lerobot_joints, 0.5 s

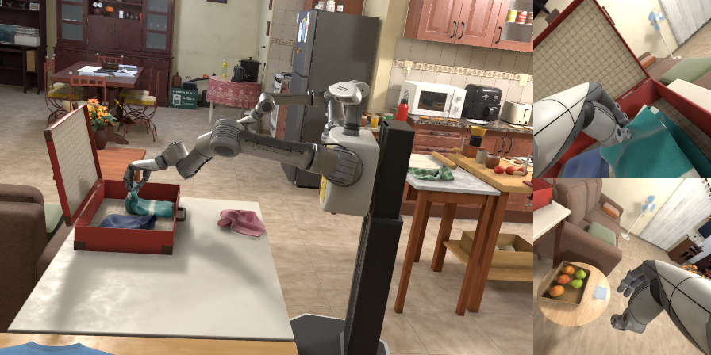R joints 58 110 -62 103 -85 47 -160, 536 -518 192, 0 0 -100, 99 -11 0, 44, tips 14 21 134, 25 81 135, 7 81 135, -11 81 131. L joints 98 31 -115 78 42 -54 113, 860 70 99, 32 7 -94, -92 -19 -33, 4, tips 16 -34 135, 23 -53 135, 6 -55 137, -11 -52 132. Torso joints 605. Base. Camera 218 1891 762, 7 -96 -29, -99 -10 11
{"right_j1.pos": 57.8, "right_j2.pos": 110.2, "right_j3.pos": -62.1, "right_j4.pos": 102.7, "right_j5.pos": -84.5, "right_j6.pos": 47.1, "right_j7.pos": -160.0, "right_grip.pos": 42, "right_thumb_x.pos": 13.7, "right_thumb_y.pos": 21.0, "right_thumb_z.pos": 133.9, "right_index_x.pos": 25.0, "right_index_y.pos": 80.9, "right_index_z.pos": 135.3, "right_middle_x.pos": 6.9, "right_middle_y.pos": 80.6, "right_middle_z.pos": 135.3, "right_ring_x.pos": -11.1, "right_ring_y.pos": 81.0, "right_ring_z.pos": 131.2, "left_j1.pos": 97.8, "left_j2.pos": 30.8, "left_j3.pos": -115.4, "left_j4.pos": 77.9, "left_j5.pos": 42.4, "left_j6.pos": -54.0, "left_j7.pos": 112.5, "left_grip.pos": 4, "left_thumb_x.pos": 15.8, "left_thumb_y.pos": -34.2, "left_thumb_z.pos": 135.3, "left_index_x.pos": 23.2, "left_index_y.pos": -53.2, "left_index_z.pos": 135.3, "left_middle_x.pos": 6.2, "left_middle_y.pos": -55.2, "left_middle_z.pos": 137.3, "left_ring_x.pos": -11.1, "left_ring_y.pos": -52.4, "left_ring_z.pos": 132.0, "t1.pos": 604.8, "forward.pos": 0.0, "left.pos": 0.0, "turn_left.pos": 0.0}

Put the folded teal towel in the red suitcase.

{"right_j1.pos": 57.8, "right_j2.pos": 110.2, "right_j3.pos": -62.1, "right_j4.pos": 102.7, "right_j5.pos": -84.5, "right_j6.pos": 47.1, "right_j7.pos": -160.0, "right_grip.pos": 42, "right_thumb_x.pos": 14.0, "right_thumb_y.pos": 20.8, "right_thumb_z.pos": 133.9, "right_index_x.pos": 25.0, "right_index_y.pos": 81.0, "right_index_z.pos": 135.3, "right_middle_x.pos": 6.8, "right_middle_y.pos": 80.0, "right_middle_z.pos": 135.2, "right_ring_x.pos": -11.1, "right_ring_y.pos": 81.6, "right_ring_z.pos": 131.2, "left_j1.pos": 93.7, "left_j2.pos": 27.7, "left_j3.pos": -115.7, "left_j4.pos": 69.8, "left_j5.pos": 39.1, "left_j6.pos": -50.6, "left_j7.pos": 112.3, "left_grip.pos": 0, "left_thumb_x.pos": 18.7, "left_thumb_y.pos": -60.6, "left_thumb_z.pos": 126.0, "left_index_x.pos": 21.5, "left_index_y.pos": -39.2, "left_index_z.pos": 129.4, "left_middle_x.pos": 6.3, "left_middle_y.pos": -45.5, "left_middle_z.pos": 132.5, "left_ring_x.pos": -11.1, "left_ring_y.pos": -51.8, "left_ring_z.pos": 131.5, "t1.pos": 604.8, "forward.pos": 0.0, "left.pos": -0.1, "turn_left.pos": 0.0}
